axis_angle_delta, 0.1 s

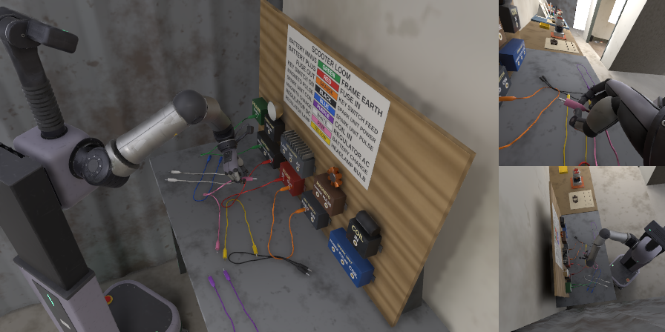R 401 -390 179, 16 -52 -84, -95 -31 1, 3, tips 14 27 90, 16 47 92, 5 37 54, -8 36 48. Base. Camera -409 -919 1062, 65 41 -65, 53 -85 0

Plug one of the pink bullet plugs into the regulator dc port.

position: 5.7 -2.6 1.6; rotation: 0.02 -0.02 1.00 19.0; gripper: 0.0; thumb: 0.0 0.4 -0.2; index: 0.0 -0.4 -0.2; middle: 0.0 0.0 0.0; ring: 0.0 -0.1 0.1
base: 0.0 0.0 0.0
